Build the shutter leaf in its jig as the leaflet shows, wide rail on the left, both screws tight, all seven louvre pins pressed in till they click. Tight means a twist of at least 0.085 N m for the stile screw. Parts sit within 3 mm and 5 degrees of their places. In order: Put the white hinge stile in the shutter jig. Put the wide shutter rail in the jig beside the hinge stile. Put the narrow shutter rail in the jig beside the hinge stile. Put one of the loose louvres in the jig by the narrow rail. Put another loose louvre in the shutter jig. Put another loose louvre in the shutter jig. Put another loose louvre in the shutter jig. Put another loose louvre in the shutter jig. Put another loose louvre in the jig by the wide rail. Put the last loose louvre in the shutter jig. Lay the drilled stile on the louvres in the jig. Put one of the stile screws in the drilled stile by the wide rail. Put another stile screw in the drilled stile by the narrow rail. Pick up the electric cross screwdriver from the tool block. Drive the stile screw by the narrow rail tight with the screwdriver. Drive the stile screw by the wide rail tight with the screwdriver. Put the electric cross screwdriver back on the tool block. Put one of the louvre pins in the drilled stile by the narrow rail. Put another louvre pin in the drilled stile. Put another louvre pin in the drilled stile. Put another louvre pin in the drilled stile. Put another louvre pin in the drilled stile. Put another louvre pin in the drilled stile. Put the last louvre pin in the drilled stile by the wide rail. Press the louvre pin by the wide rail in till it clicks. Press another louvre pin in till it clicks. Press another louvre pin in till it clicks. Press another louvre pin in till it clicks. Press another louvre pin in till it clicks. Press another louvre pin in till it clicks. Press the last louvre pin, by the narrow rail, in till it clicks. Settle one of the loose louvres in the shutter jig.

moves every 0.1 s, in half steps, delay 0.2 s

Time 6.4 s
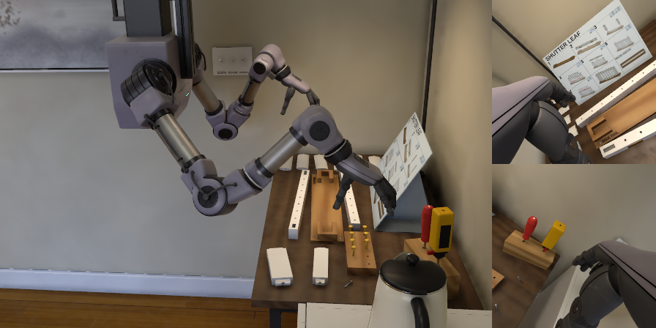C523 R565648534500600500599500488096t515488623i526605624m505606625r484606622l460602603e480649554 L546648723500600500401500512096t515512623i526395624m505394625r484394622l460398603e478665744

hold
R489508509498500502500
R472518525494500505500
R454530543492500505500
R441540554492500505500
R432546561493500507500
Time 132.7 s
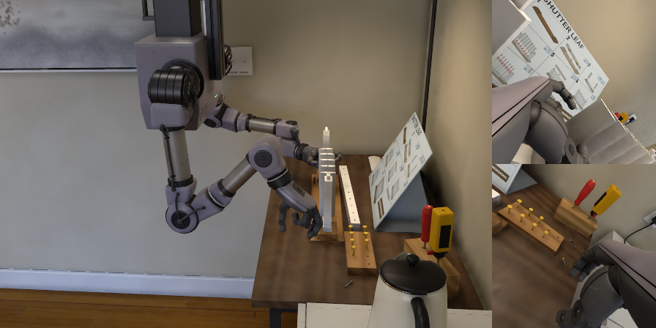C523 R530679563486599497597513481054t515512624i524581626m505581625r489540566l473538559e455678590 L565682686503505400400500497035t516488613i524419614m505457573r489460565l473461558e467658760

L487400493491512511500
L497388486493518507500
L515380492496526498500
L541386512503532488500
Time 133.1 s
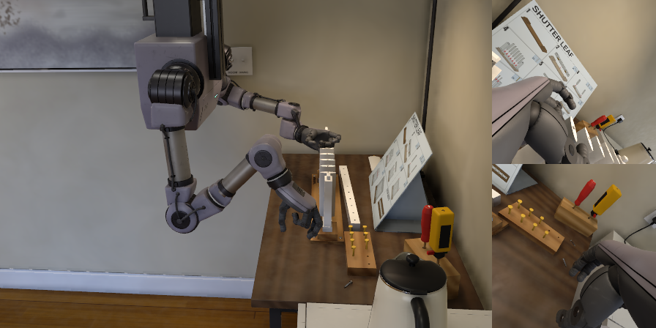C523 R530679563486599497597513481054t515512624i524581626m505581625r489540566l473538559e455678590 L563663687496501400400494504035t516488613i524419614m505457574r489460566l473462559e474640776

L566398534512534479500
L578428555521528474500
L584458572533520473500
L585492582542510476500
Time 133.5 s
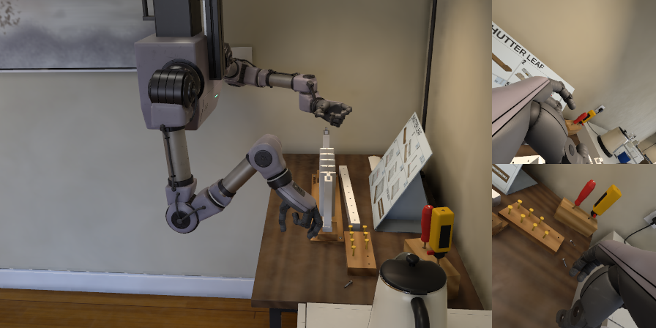C523 R530679564487599497597513481054t515512624i524581626m505581625r489540566l473538559e455678590 L572641692474508404404503526035t516488613i524419614m505457574r489460566l473462559e489625782

L579528583546500479500
L568556578547494483500
L560572574545490485500
L555580569543488488500
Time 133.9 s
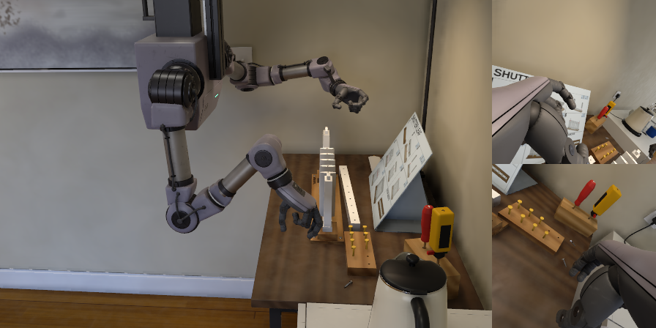C523 R530679564487599497597513481054t515512624i524581626m505581625r489540566l473538559e455678590 L589643709472542413406509534035t516488613i524419614m505457574r489460566l473462559e499628778

L551586565541488488500
L549592563543488490500
L546592562543486490500
L548590561543488490500
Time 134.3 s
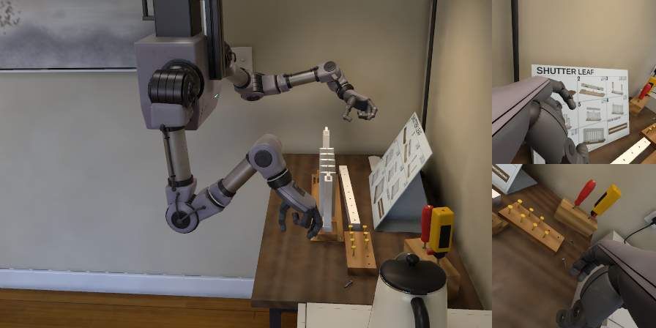C523 R530679564486599497597513481054t515512624i524581626m505581625r489540566l473538559e455678590 L601660725483568429405507529035t516488613i524419614m505457574r489460566l473462559e504636772

L551594563547488491500
L550592559547488491500
L550592559548488493500
L550586561548490495500
